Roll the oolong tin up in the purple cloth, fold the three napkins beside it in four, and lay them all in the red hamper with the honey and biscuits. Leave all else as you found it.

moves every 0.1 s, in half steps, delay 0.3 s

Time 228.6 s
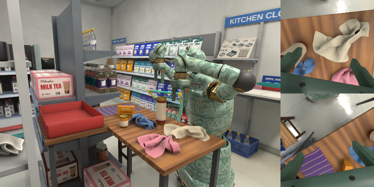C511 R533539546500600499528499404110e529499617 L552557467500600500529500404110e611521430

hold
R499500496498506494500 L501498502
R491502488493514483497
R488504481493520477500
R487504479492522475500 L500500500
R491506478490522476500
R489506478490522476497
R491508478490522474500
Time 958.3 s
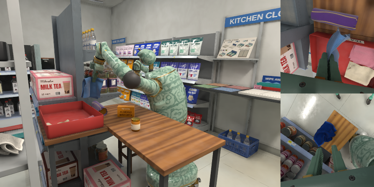C511 R488568698494599511599507490021e541547731 L425536518465591523539537416002e490527465

hold
hold
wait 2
L462500508506498498500
L424502520509496494500
L409508525510496492500
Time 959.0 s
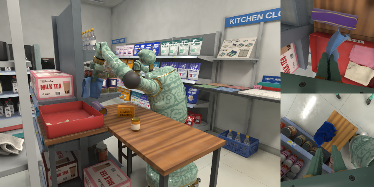C511 R488568698494599511599507490021e541547731 L425536518465591523539537416002e490527465

L413510524510496494500
L421510523511496496500
L425514523512494497500
L425524528514494499500
L428534529516494502500
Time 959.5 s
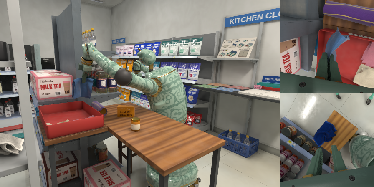C511 R488568698494599511599507490021e541547731 L405538524471591530544541420002e478524474

L438544527517492504500
L452546521516492502500
L471546514512496502500
L488544507
L497540503
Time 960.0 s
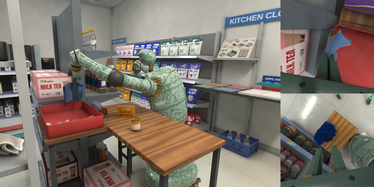C511 R488568698494599511599507490021e541547731 L386548531470586541550551430002e465529484

L501536502
L504532494
L508526488497500499500
L512522482
L516520481499500498500
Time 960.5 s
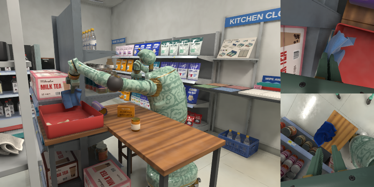C511 R488568698494599511599507490021e541547731 L384559533469585543550553431002e465534482

L518518476499500498500
L519516473
L520516470
L522514468499500498500
L523514465
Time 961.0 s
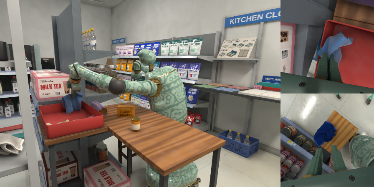C511 R488568698494599511599507490021e541547731 L387565527470586542550551431002e469537478

L523514465497500499500
L523516465e528502478
L523518467
L523518467499500498500
L523520467
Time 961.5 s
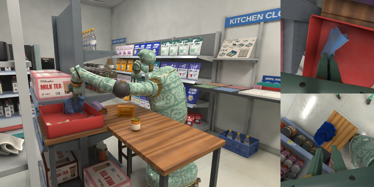C511 R488568698494599511599507490021e541547731 L393569518470586540551550430002e475540472

L525520464499500498500
L523520467
L515512479
hold
hold
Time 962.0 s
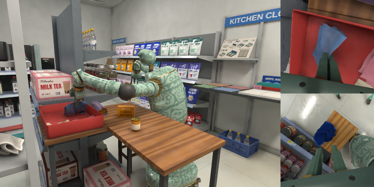C511 R488568698494599511599507490021e541547731 L400575508471587540551549430002e484542465

hold
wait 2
L501498502
L499498503
hold
hold
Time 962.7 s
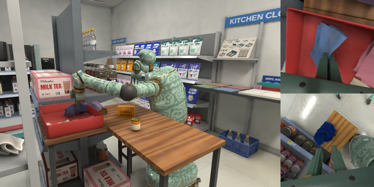C511 R488568698494599511599507490021e541547731 L400576507471587540551549430002e484542465

L502498499
hold
L506504493
L512512482497500499500
L518518474
L520522470
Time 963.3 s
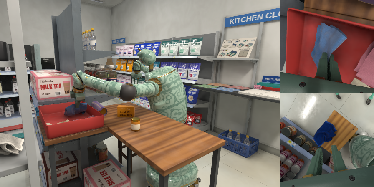C511 R488568698494599511599507490021e541547731 L400575507471587540551549429002e484542465

L522522468
L522522468499500498500
L522520468
L523522467
L523522467
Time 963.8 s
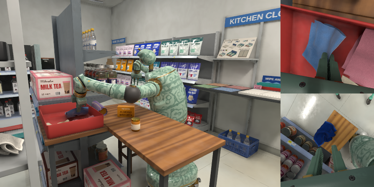C511 R488568698494599511599507490021e541547731 L405581499472588539552548429002e491545462

L523520467
L520516475
L510506487
L503500497
hold
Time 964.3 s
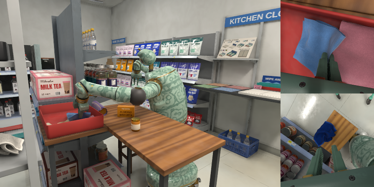C511 R488568698494599511599507490021e541547731 L410587491472588538552547429002e497546459

hold
L504500499
L505502496500500500510
L505502496500500500505
L503500497
L502498499500500500505
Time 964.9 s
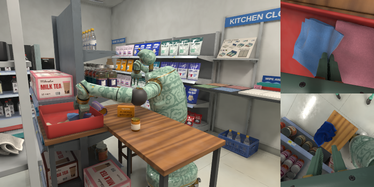C511 R488568698494599511599507490021e541547731 L411588490472588538552547429010e499547459

hold
hold
L500498500500500500505
hold
hold
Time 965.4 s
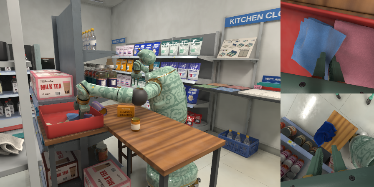C511 R488568698494599511599507490021e541547731 L412588489472588538552547429010e499547459

L504494499
L505490496
L506484493
L507478491
L509474486
L513470484
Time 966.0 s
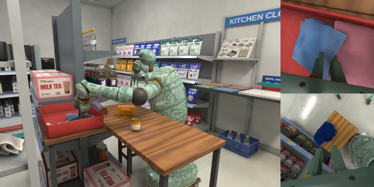C511 R488568698494599511599507490021e541547731 L412587489473588538552547429015e499547458

L513466484
L510462487498502501500
L506458493491500495500
L506456498485500489500
L505454507484500487500
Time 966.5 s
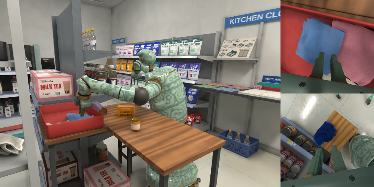C511 R488568698494599511599507490021e541547731 L415579485472588538552547429015e501546458

L504452511482500488500
L501446514481500486500
L500446517482500488500e459466521
L499466513488500492500e475472514
hold
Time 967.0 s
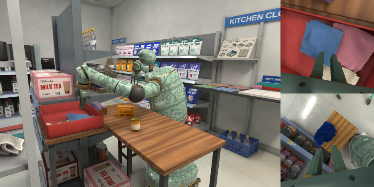C511 R488568698494599511599507490021e541547731 L416568486480594528555534424015e495542460

hold
hold
L516496524497514503505
L529496546492528507510
L534496553490532508500
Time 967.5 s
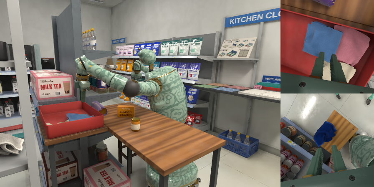C511 R488568698494599511599507490021e542547731 L416561488486597519557524421015e489537463

L531496552492532507505
L529496551492534507500
L528496549492534507505
L527496545492532507500
L524496544492532507505
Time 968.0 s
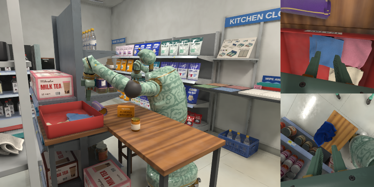C511 R488568698494599511599507490021e542547731 L422560498484597516537521410030e491538462

L523498542492532507500
L521498541491532506505
L519498538491532506500
L517498536492532507505
L516498535492532507500
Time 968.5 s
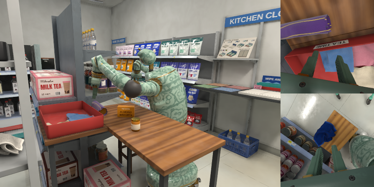C511 R488568698494599511599507490021e542547731 L429559511481597514507515401040e491538462

L513496533490532508505
L513498532490534508500
L512498530492532507505
L509498529492532507500
L507498527492532507505
